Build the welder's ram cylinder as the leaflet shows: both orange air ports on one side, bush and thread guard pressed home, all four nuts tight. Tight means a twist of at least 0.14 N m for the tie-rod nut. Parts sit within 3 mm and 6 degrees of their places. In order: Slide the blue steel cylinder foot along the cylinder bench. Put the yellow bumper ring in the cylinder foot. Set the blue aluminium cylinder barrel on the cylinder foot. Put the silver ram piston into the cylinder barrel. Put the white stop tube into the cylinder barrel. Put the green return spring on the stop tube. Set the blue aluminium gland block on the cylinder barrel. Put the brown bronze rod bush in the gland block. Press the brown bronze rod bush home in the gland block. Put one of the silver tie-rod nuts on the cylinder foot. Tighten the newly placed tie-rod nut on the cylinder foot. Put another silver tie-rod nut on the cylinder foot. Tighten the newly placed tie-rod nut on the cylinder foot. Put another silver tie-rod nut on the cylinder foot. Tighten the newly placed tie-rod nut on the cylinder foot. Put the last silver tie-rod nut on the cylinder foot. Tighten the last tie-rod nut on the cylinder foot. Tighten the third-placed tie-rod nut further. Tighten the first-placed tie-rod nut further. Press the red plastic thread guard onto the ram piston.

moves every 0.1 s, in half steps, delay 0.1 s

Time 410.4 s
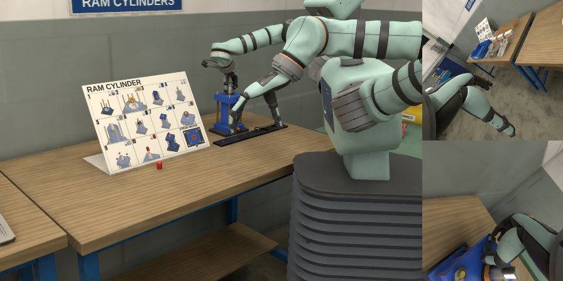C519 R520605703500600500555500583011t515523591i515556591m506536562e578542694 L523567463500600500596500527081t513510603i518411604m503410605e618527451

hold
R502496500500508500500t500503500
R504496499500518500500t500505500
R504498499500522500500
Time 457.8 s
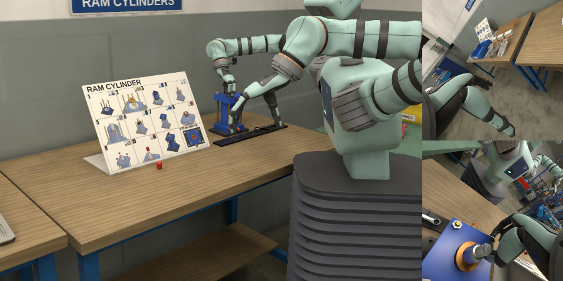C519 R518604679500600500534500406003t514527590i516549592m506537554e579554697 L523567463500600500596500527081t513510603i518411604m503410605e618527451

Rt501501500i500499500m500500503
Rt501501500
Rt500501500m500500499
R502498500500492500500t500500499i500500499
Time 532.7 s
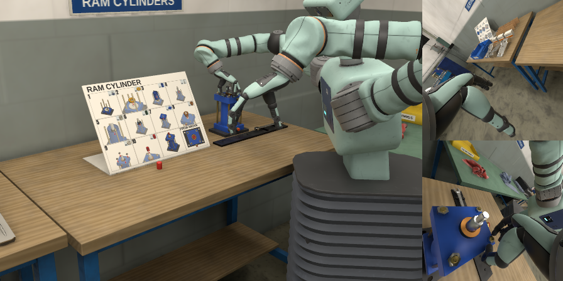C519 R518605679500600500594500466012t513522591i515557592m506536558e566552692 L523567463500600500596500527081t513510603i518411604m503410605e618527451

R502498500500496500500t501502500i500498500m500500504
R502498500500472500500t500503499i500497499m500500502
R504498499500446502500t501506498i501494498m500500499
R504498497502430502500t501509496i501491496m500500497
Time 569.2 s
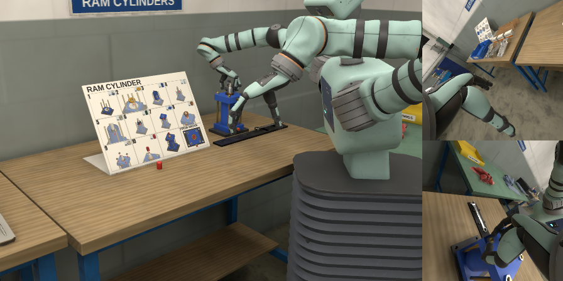C519 R520605703500600500593500464009t514524590i515555592m505536556e565546690 L523567463500600500596500527081t513510603i518411604m503410605e618527451

R502498500500498500500m500500505
R502498500500486500500
R502498498500478500500m500500503
R502498498500484500500i500499500
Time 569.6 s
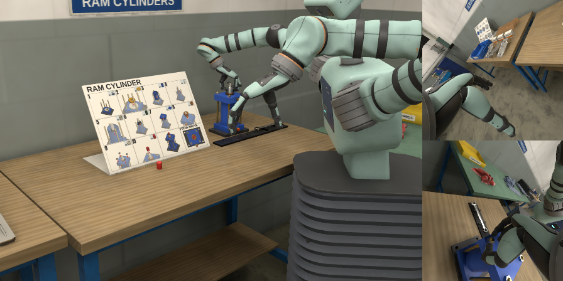C519 R520605703500600500596500471009t514524590i514555592m505536561e565545689 L523567463500600500596500527081t513510603i518411604m503410605e618527451

hold
hold
Rt501502501i501497500
Rt501504500i501495500
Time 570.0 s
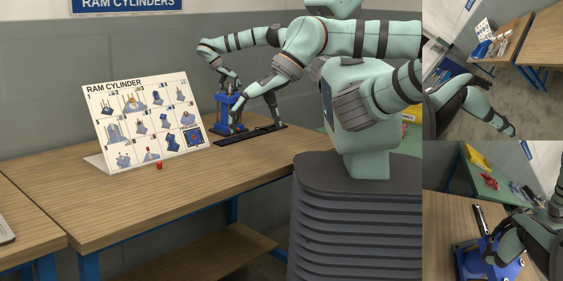C519 R520605703500600500597500475009t514524590i515554592m505536562e565545689 L523567463500600500596500527081t513510603i518411604m503410605e618527451

R502498500500502502500i501495500
Rt500503500i500495500
Rt500502500i499500500
R502498500500504500500t500501498i500497498
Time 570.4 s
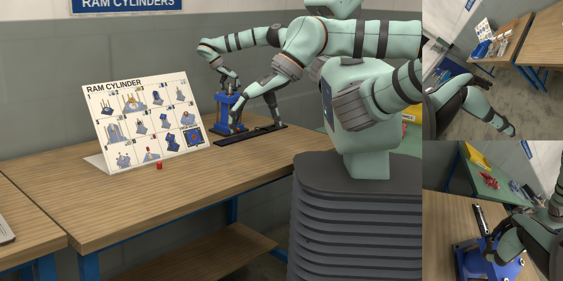C519 R520605703500600500597500474003t515527591i515550592m505536562e565545690 L523567463500600500596500527081t513510603i518411604m503410605e618527451

R502500500500512500500t501509495i502490494m500500498
R502500500500522500500t502516490i504483489m500500497
R502498500500528500500t502517490i504483488
R502500500500530500500t503518490i504481488m500500497
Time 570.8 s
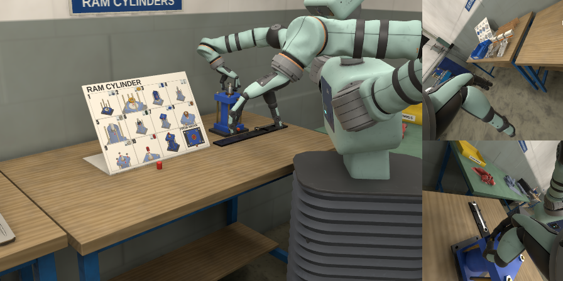C519 R520605703500600500592500460002t514528590i515549591m505536560e565546690 L523567463500600500596500527081t513510603i518411604m503410605e618527451

R500500500500532500500m500500497
R500500500500534500500
R500500500500534500500m500500497
R502500500500532500500
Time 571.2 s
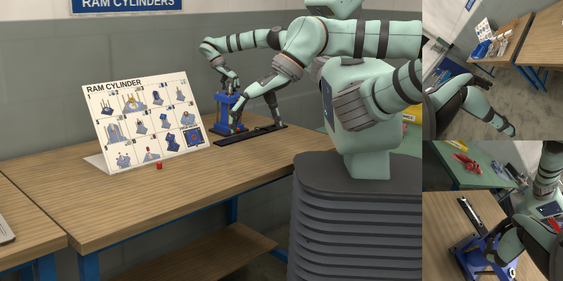C519 R520605703500600500579500439002t514528590i516549592m505536557e566548691 L523567463500600500596500527081t513510603i518411604m503410605e618527451

R502500500500530500500
R500500502500526500500t503519489m500500498
R502500500500516502500
hold
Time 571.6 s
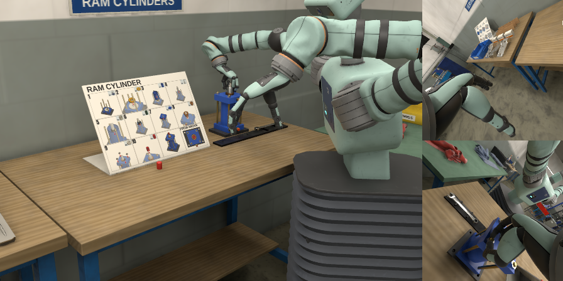C519 R520605703500600500567500426002t514528590i516549592m505536554e568550692 L523567463500600500596500527081t513510603i518411604m503410605e618527451

R500500500500500500500
Rm500501499
hold
Rt503515492i503485491
R502498500t501505498i501494498
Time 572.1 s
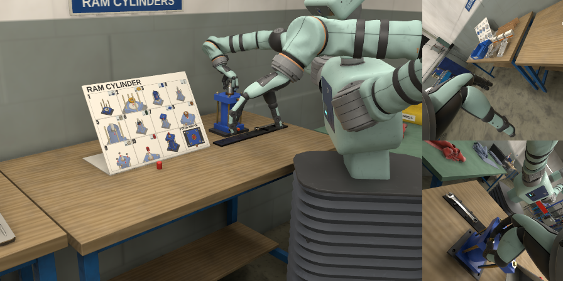C519 R520605703500600500567500426003t514528590i515549592m505537553e568550692 L523567463500600500596500527081t513510603i518411604m503410605e618527451

R502496500t500499500i500501500m500499501
Rt500499500
R502496500t500497500i500502500
Rt500497500i500503500
Rt500496500i500504500
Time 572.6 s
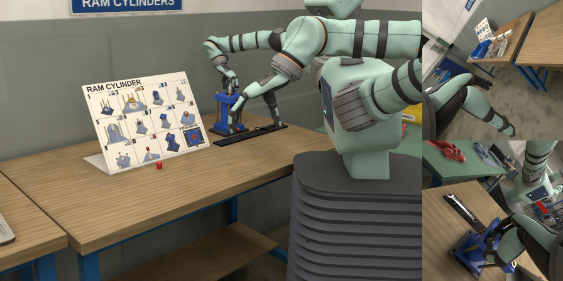C519 R520605703500600500567500426005t514526590i516551592m505536554e568550692 L523567463500600500596500527081t513510603i518411604m503410605e618527451

Rt500498500i499504499m500500501
Rm500500504
Rm500500505
Rm500500505
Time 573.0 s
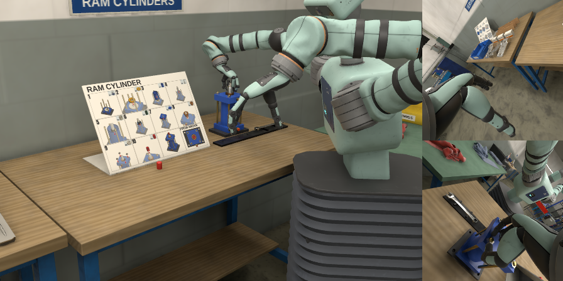C519 R520605703500600500567500426009t514523590i515555591m505536556e568550692 L523567463500600500596500527081t513510603i518411604m503410605e618527451

Rm500500505
R502498500
R502500500500494500500
R502498500500472500500
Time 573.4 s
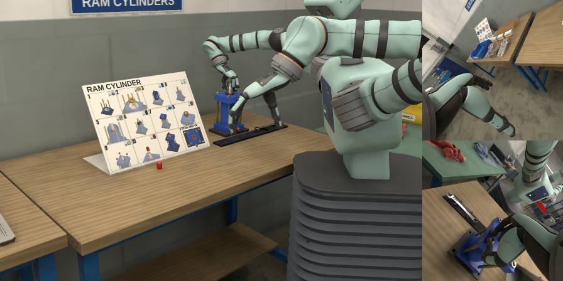C519 R520605703500600500567500426009t514523590i515555591m505536562e568550692 L523567463500600500596500527081t513510603i518411604m503410605e618527451

R502496498500448500500
R502498498500430500500
R502498498502422500500
R504496499502418500500
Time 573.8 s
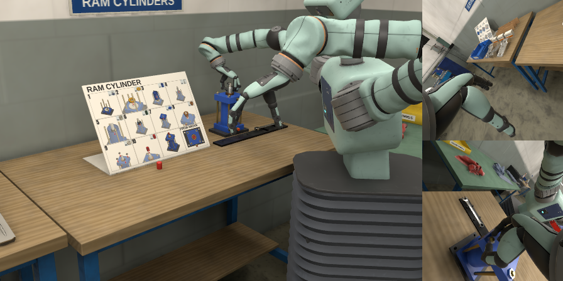C519 R520605703500600500592500461009t514523590i515555591m505536562e565546690 L523567463500600500596500527081t513510603i518411604m503410605e618527451

R504496499500420500500
R504496499500426500500
R502498500500436500500
R502498500500464500500
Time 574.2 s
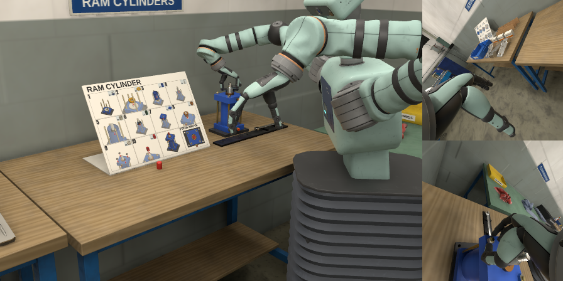C519 R520605703500600500598500519010t514523590i515555591m505536562e567542690 L523567463500600500596500527081t513510603i518411604m503410605e618527451

R502496500500490500500
hold
R502498500500500500500
Rt501502500i500498500
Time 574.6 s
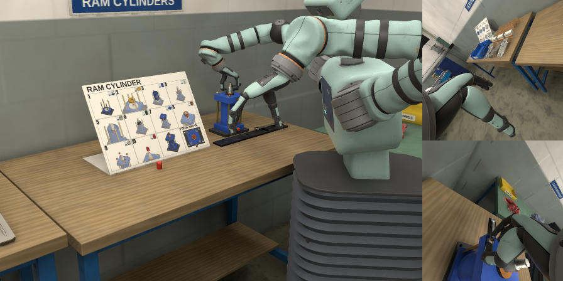C519 R520605703500600500596500529010t514523590i515555591m505536562e568541690 L523567463500600500596500527081t513510603i518411604m503410605e618527451

Rt501505500i501495500
hold
R502496498500502500500i500496500
R502496498500508500500t500497500i499500500
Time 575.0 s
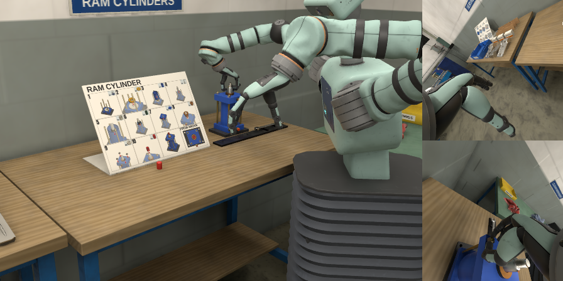C519 R520605703500600500596500528004t515527591i515551592m506536562e568541690 L523567463500600500596500527081t513510603i518411604m503410605e618527451

R502498500500532500500t500505497i501494497m500500499
R502498500500558500500t501512493i503487492m500500498
R500496500500574502500t502518490i504483489m500500497
R500496500500584502500t502515492i503485491m500500497
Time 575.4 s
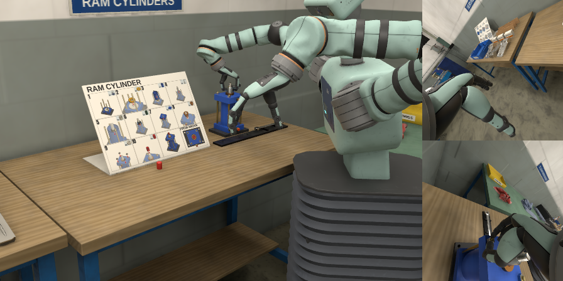C519 R520605703500600500599500490003t513528590i515550591m506536560e565544689 L523567463500600500596500527081t513510603i518411604m503410605e618527451

R500498498500586500500t504512494i503487493m500500497
R500498500500586500500m500500497
R500498502500580500500
R503498504500568500500t504511494i502490494m500500497
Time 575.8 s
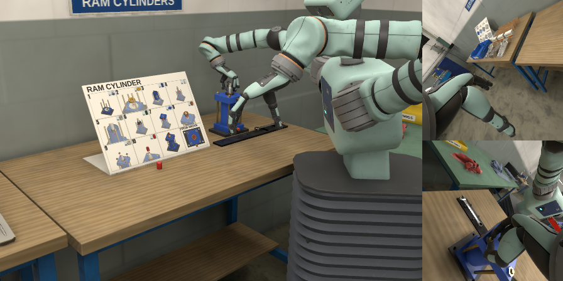C519 R520605702500600500574500432002t513528590i515549591m506536557e567549692 L523567463500600500596500527081t513510603i518411604m503410605e618527451

R503498504500542500500t504509495i502491495
Rt504508496i502492496m500500498
Rt504507497m500501498
R504500503t504506497i501493496
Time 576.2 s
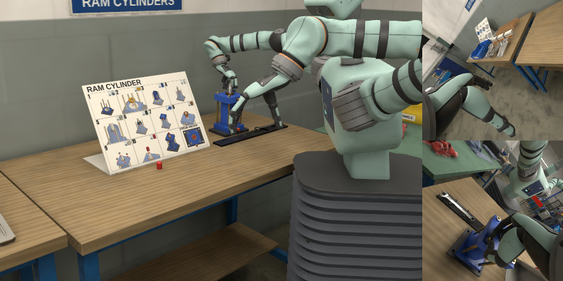C519 R519605702500600500560500420002t513528590i516549591m506537554e569550693 L523567463500600500596500527081t513510603i518411604m503410605e618527451

Rt502504498i500495497
Rt501502499i500498499m500499501
R504500503500494502500t500499500i501500500
R504500501500466500500i501501500
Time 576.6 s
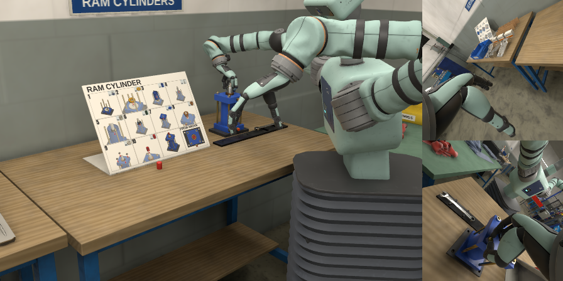C519 R520605703500600500561500421002t513528590i516550591m506536554e569550693 L523567463500600500596500527081t513510603i518411604m503410605e618527451

R504500501500438500500t500497500i500502500
R502498500500426500500t500497500i500503500
R502496498500428500500t499495501i499505500
R502496498500456500500t499497500
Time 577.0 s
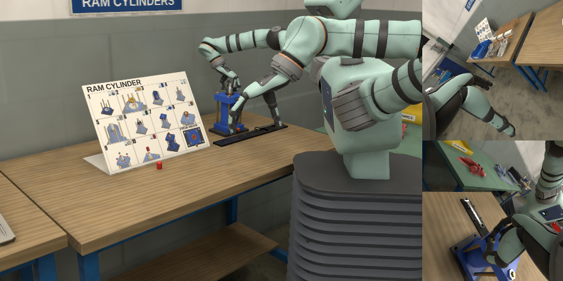C519 R520605703500600500592500461007t513525590i516553591m506536554e565547690 L523567463500600500596500527081t513510603i518411604m503410605e618527451

Rt500498500
Rm500500504
R502496500500500500500t501500500i499501500m500500505
Rt501500501m500500505
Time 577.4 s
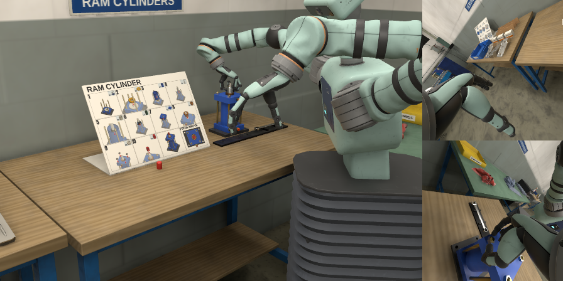C519 R520605703500600500594500467010t513523590i515556591m506536557e565546690 L523567463500600500596500527081t513510603i518411604m503410605e618527451

Rm500501504
Rm500501503
R504498499t501500500
hold
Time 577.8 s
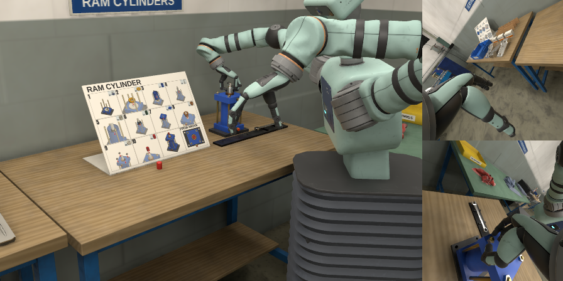C519 R520605703500600500594500467011t514523591i514557591m506537561e565546690 L523567463500600500596500527081t513510603i518411604m503410605e618527451

Rm500500501
R502496498500480500500
R502496498500446500500
R504498499502424502500
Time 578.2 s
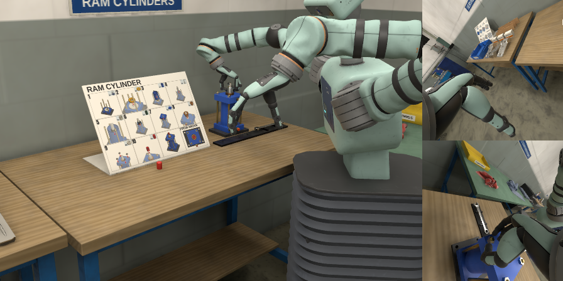C519 R520605703500600499599500486011t514523590i514557591m506537562e565544689 L523567463500600500596500527081t513510603i518411604m503410605e618527451

R504496499502416502500
R502496500500436500500
R502498500500470498500
R502498500
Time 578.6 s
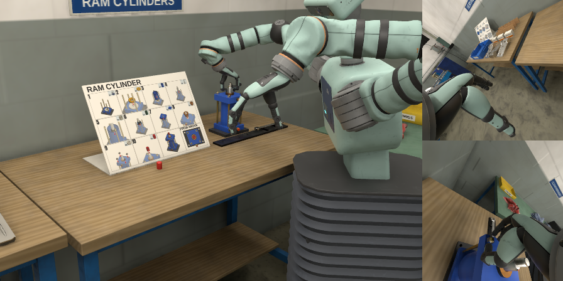C519 R520605703500600500595500531011t514523590i514557591m506537562e568542690 L523567463500600500596500527081t513510603i518411604m503410605e618527451

hold
hold
Rt500505500i500495500
hold
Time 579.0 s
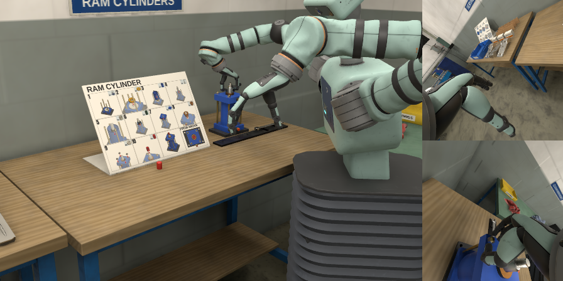C519 R520605703500600500595500531010t514523590i514556591m506537562e568541690 L523567463500600500596500527081t513510603i518411604m503410605e618527451

R502496500500502502500
R502496500500508502500i500496500
R502498500500530500500
R502498500500556500500t500498499i500499499
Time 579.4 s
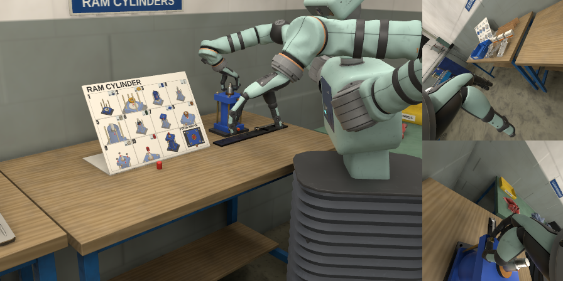C519 R520605703500600500598500520004t514527591i515551592m506537562e567542690 L523567463500600500596500527081t513510603i518411604m503410605e618527451

R500498498500576500500t501506496i501493496m500500498
R500498500500584500500t502513492i503486491m500500497
R500496500500586500500t503516491i504484490
R502498500500586500500t503516492i504483490m500500497
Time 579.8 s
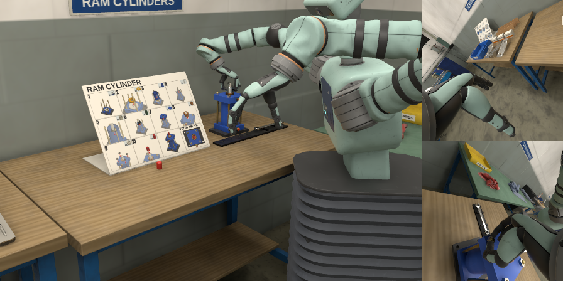C519 R520605703500600500591500459003t513528589i515550591m506537560e565547690 L523567463500600500596500527081t513510603i518411604m503410605e618527451

R502498500500580502500m500500497
R502498502500568502500t504514493i503486492
R502498502498540500500t504513494i502488493m500500497
Rt504511495i502490495
